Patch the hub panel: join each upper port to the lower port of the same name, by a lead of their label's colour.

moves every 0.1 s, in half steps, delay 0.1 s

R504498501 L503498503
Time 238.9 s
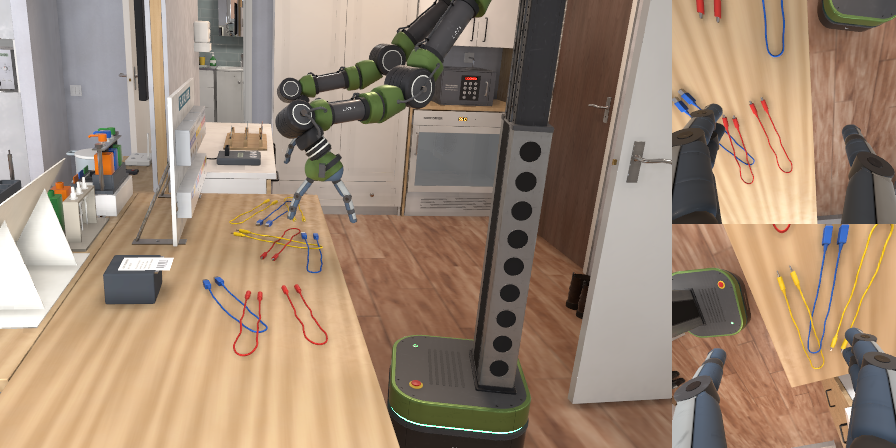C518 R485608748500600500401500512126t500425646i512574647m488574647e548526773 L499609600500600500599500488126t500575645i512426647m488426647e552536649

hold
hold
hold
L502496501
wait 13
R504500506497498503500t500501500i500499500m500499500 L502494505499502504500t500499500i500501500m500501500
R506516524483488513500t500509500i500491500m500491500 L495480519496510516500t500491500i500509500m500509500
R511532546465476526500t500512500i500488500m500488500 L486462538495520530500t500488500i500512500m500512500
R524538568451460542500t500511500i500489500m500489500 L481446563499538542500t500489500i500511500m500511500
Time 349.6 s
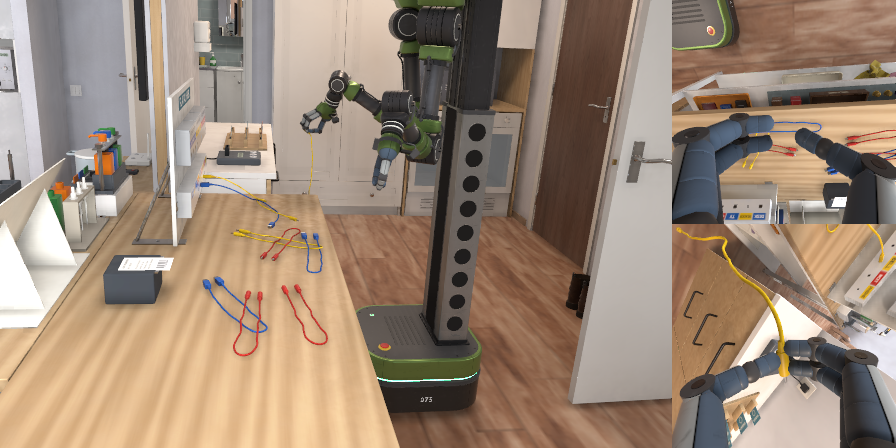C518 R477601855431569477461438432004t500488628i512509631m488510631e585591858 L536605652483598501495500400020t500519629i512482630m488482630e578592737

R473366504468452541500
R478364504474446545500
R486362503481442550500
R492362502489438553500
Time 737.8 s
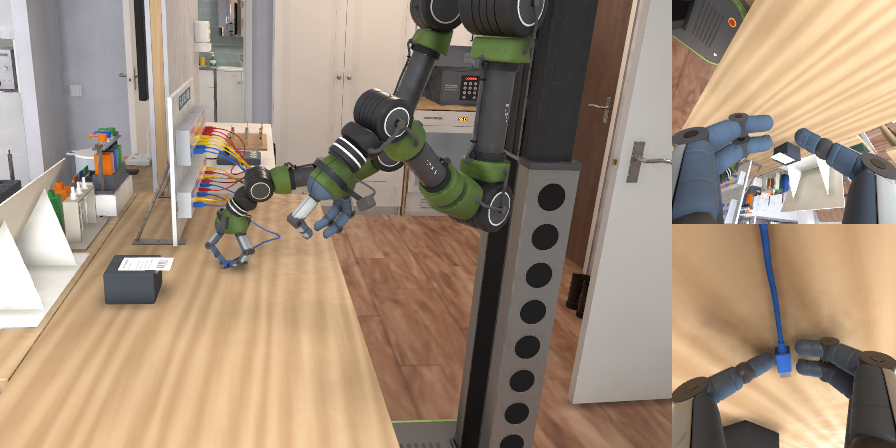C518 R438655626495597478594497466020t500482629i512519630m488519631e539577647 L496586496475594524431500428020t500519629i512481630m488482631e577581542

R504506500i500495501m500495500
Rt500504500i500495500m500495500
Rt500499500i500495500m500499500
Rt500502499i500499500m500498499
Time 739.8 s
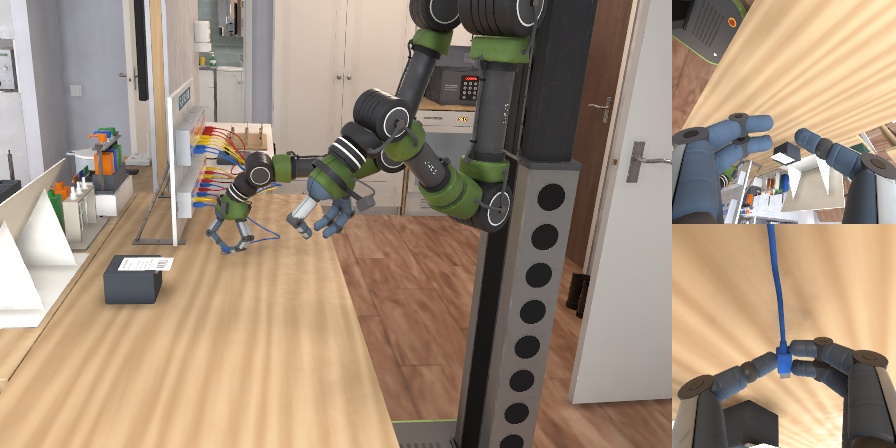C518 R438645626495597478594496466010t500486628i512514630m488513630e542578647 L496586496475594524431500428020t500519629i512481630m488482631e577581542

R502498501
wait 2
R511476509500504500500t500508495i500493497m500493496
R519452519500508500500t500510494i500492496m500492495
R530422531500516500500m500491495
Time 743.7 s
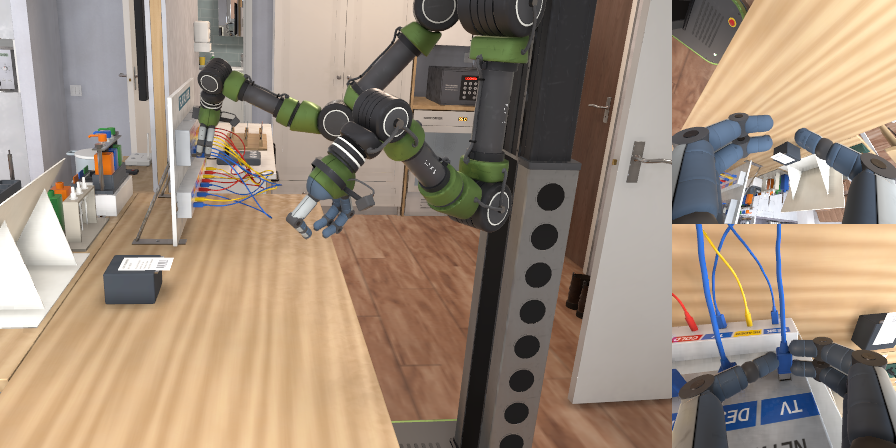C518 R413593673486598485518487402009t500487628i512513630m488513630e506560657 L496586497475594524431500428020t500519629i512481630m488482631e578581542

hold
R496498500t500510494i500489493m500490494
Rt500512493i500488492m500489493
Rt500513492i500487492m500487493
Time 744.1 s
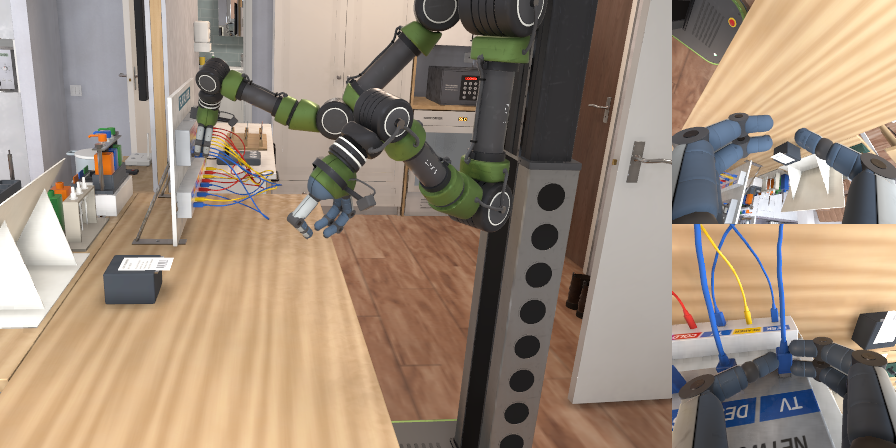C518 R412593673486598485518487402009t500487628i512513630m488513630e506559657 L496586497475594524431500428020t500519629i512481630m488482631e578581542

hold
hold
hold
hold
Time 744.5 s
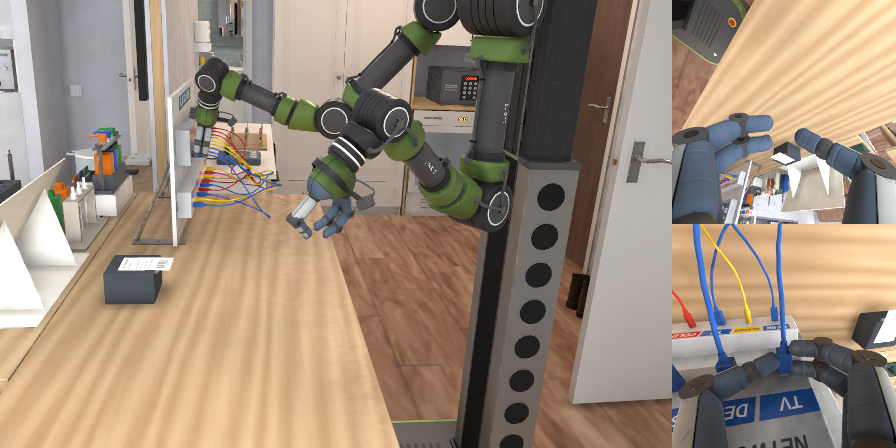C518 R411593673486598485518487402008t500487628i512513630m488513630e506559657 L496586497475594524431500428020t500519629i512481630m488482631e578581542

hold
hold
hold
hold
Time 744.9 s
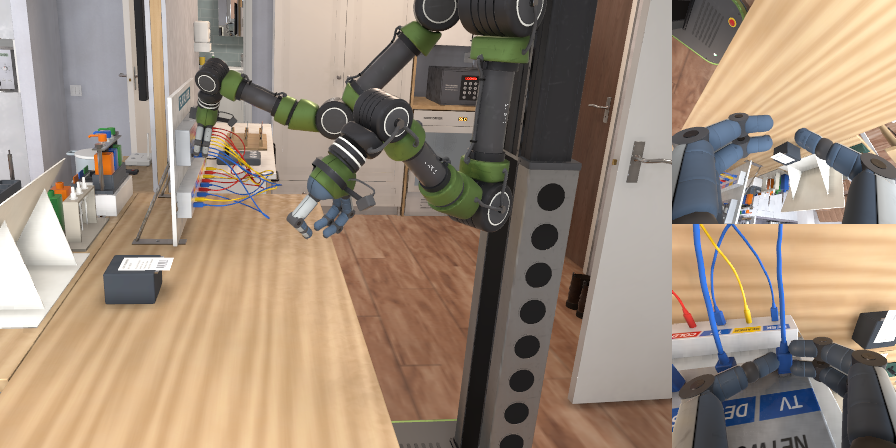C518 R411593673486598485518487402008t500487628i512513630m488513630e506559657 L496586497475594524431500428020t500519629i512481630m488482631e578581542

hold
R491498499t500518487i500483488m500483489
R482498498t500519486i500482487m500482488
R478498498t500520486i500481487m500481488
R476498497t500519487
hold
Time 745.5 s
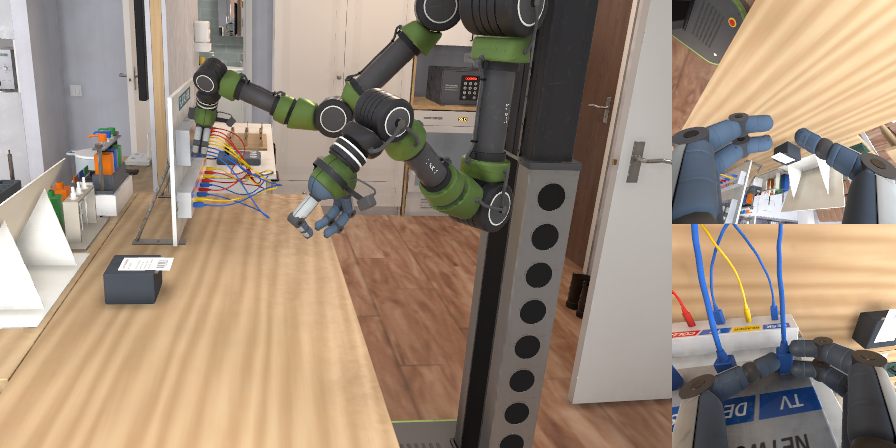C518 R410593672486598485518487402008t500488627i512513629m488513630e504558657 L497586497475594524431500428020t500519629i512481630m488482631e578581542

hold
R493496500t500521484i500482490m500482489
R500496500
R502496501
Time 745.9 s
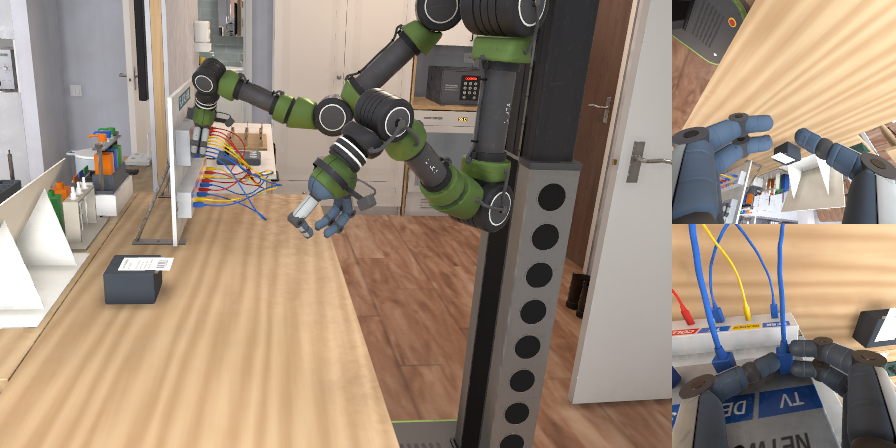C518 R410593672486598485518487402008t500488627i512513630m488513630e504557657 L496586497475594524431500428020t500519629i512481630m488482631e577581542

hold
hold
hold
hold
Rt500511493i500490495m500490495
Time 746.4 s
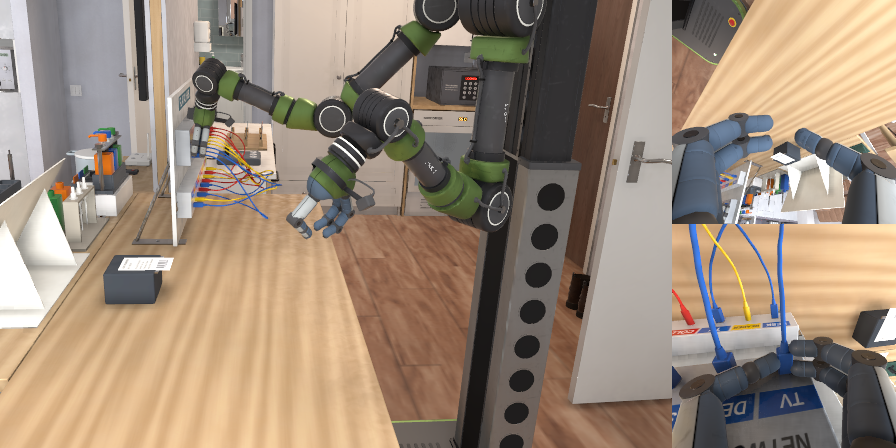C518 R410593672486598485518487402008t500488627i512513630m488513630e504558657 L496586497475594524431500428020t500519629i512481630m488482631e577581542

Rt500499500i500499500m500499500
Rt500499500i500501500m500501500
Rt500498500i500503500m500502500
Rt500497500i500504500m500503500
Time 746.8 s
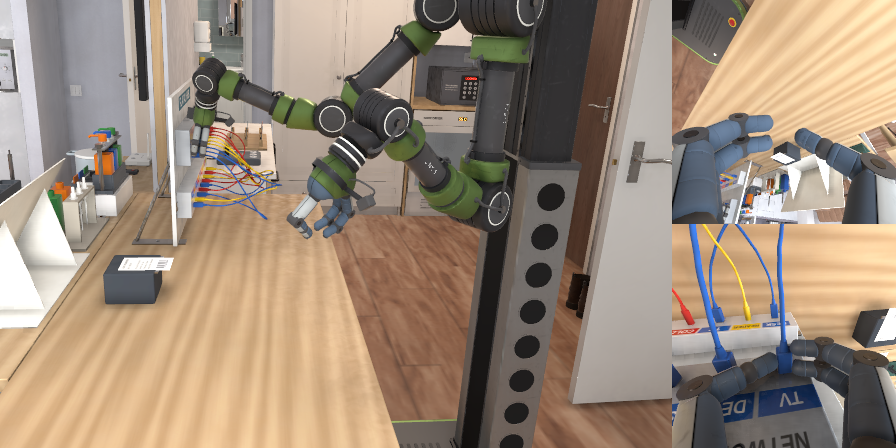C518 R410593672486598485518487402012t500486628i512515630m488514631e504558657 L496586496475594524431500428020t500519629i512481630m488482631e577581542

Rt500492501i500508500m500508500
Rt500491501m500509500
Rm500509500
Rt500497501m500507500
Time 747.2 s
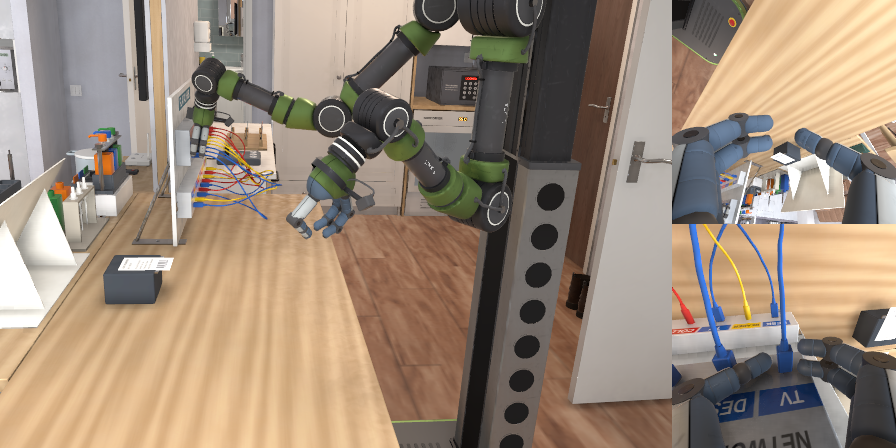C518 R409593672486598485518487402028t500477628i512523630m488523630e504558657 L496586497475594524431500428020t500519629i512481630m488482631e578581542

hold
R512488503m500502500
R529472507m500498500
R555456514m500497500
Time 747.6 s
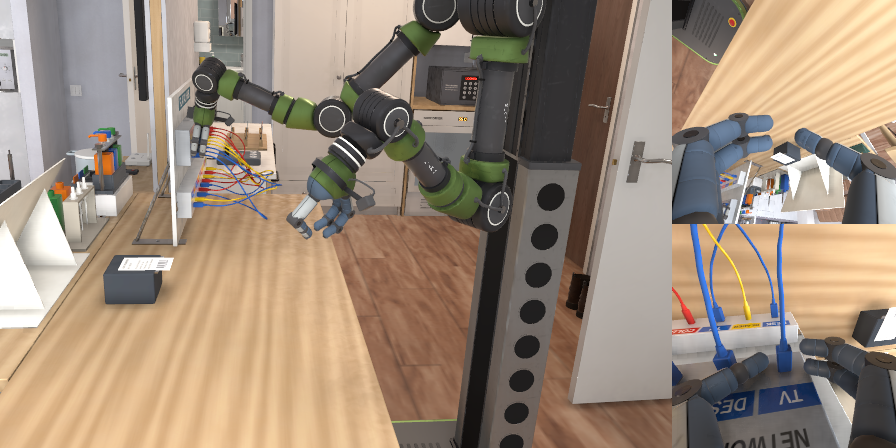C518 R411591673486598485518487402031t500476629i512523631m488526630e505558657 L496586497475594524431500428020t500519629i512481630m488482631e578581542

R580446523m500497500
R604442538500502507500
R619444555501504520500
R620444575502506537500
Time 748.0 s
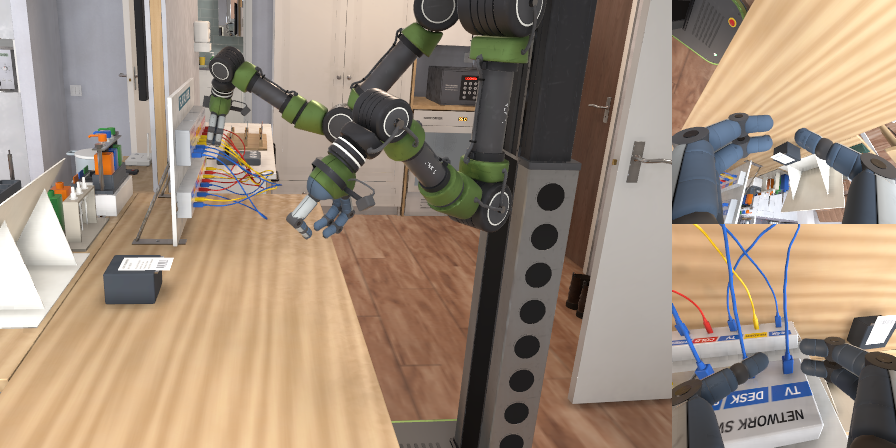C518 R424583678481597485518489402030t500476629i512523631m488523630e515565658 L496586497475594524431500428020t500519629i512481630m488482631e578581542

R613444594503508552500
R599442609504510560500
R586442617505510563500
R571444615504510557500
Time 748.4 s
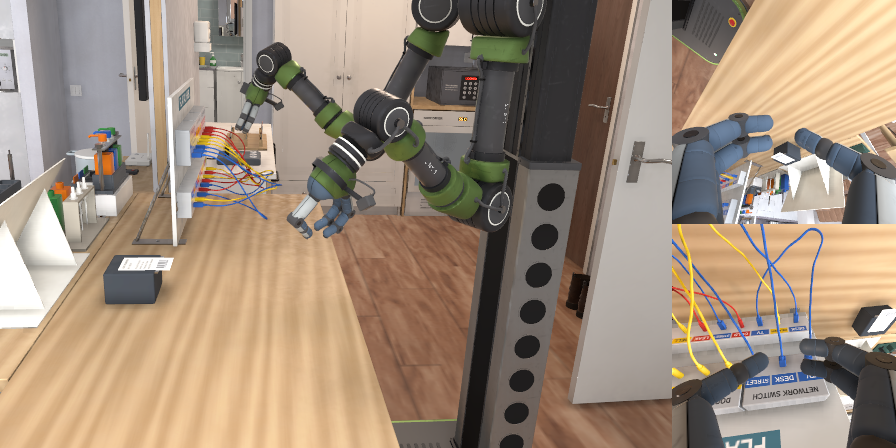C518 R438575692457589488516494401030t500476629i512523631m488523630e530573661 L496586497475594524431500428020t500519629i512481630m488482631e578581542

R559450604503508547500
R545458589503506535500
R534466572
R524476551
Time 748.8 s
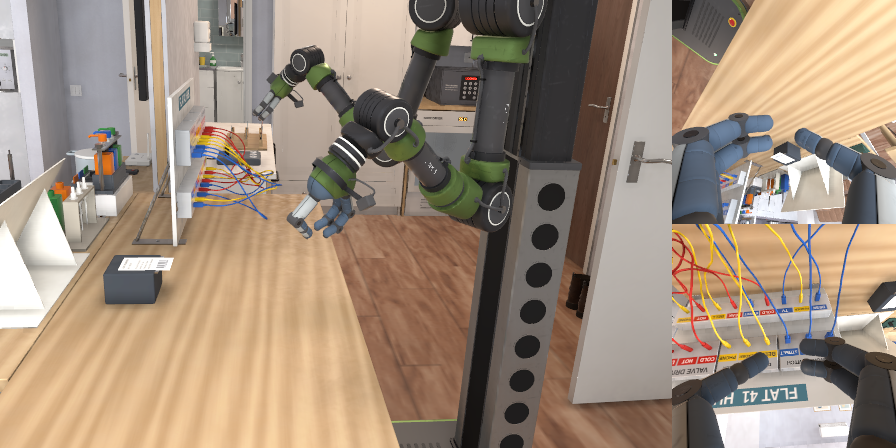C518 R447567708435576491513499401030t500476629i512523631m488523630e544578663 L496586497475594524431500428020t500519629i512481630m488482631e577581542

hold
R509492513
hold
hold
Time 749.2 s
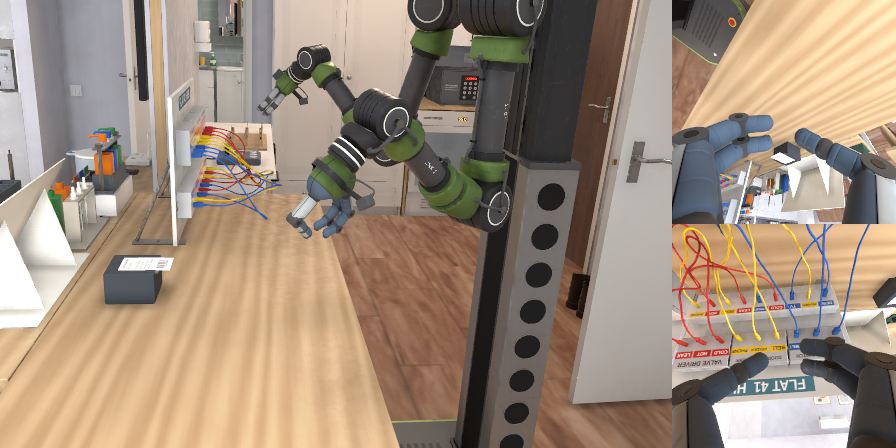C518 R449565713433574492512500401030t500476629i512523631m488523630e545578664 L496586497475594524431500428020t500519629i512481630m488482631e577581542

hold
hold
hold
hold
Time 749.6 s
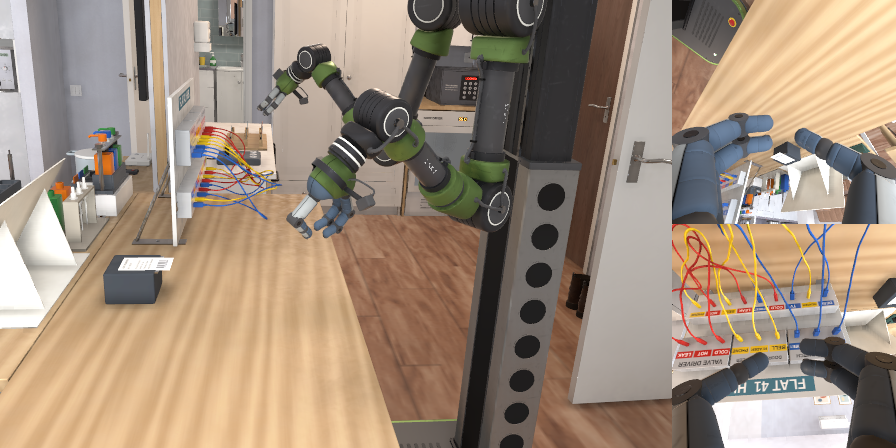C518 R449565713433574492512500401030t500476629i512523631m488523630e545578664 L496586497475594524431500428020t500519629i512481630m488482631e577581542

hold
hold
hold
hold
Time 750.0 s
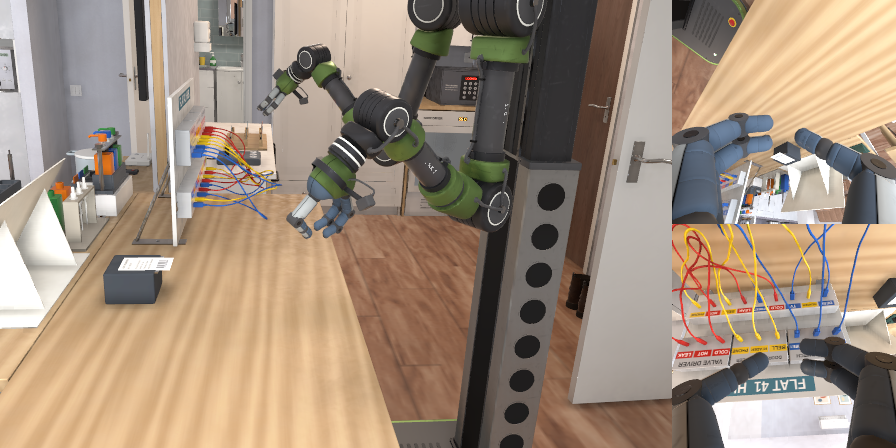C518 R449565713433574492512500401030t500476629i512523631m488523630e545578664 L496586497475594524431500428020t500519629i512481630m488482631e577581542

done
